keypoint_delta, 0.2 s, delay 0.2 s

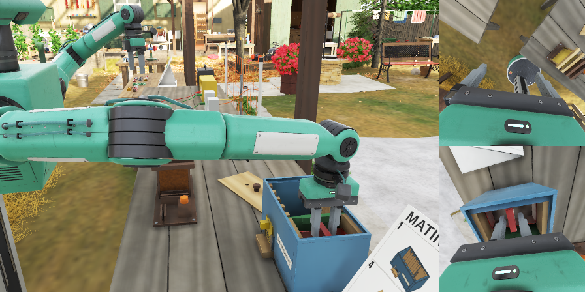R 223 437 635, 0 100 0, -99 0 -12, 28. L -338 195 1426, 0 100 0, 54 0 -84, 110. Base. Camera 576, 0 35 94, 100 1 0

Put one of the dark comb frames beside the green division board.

R494462507499500502499499499 L501500500 B500500500
